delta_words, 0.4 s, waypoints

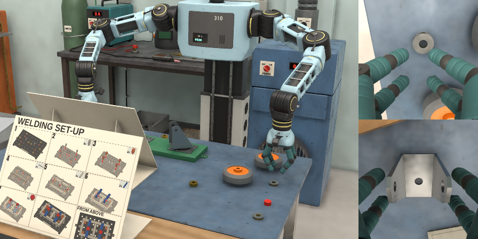R -369 629 1791, 0 100 0, 77 0 -64, 73, tips 19 -45 131, 19 45 131, -19 45 131, -19 -45 131. L 327 634 1379, 0 100 0, -91 0 41, 20, tips 19 19 131, 19 -18 131, -19 -19 131, -19 18 131. Base. Camera 1495, 0 33 95, 100 -1 0

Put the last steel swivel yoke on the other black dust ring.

R right 1 down 20 tipaway 0 close 36t500519500i500485500m500483500r500519500 L open 1t500500500i500500500m500500500r500500500 B500500500
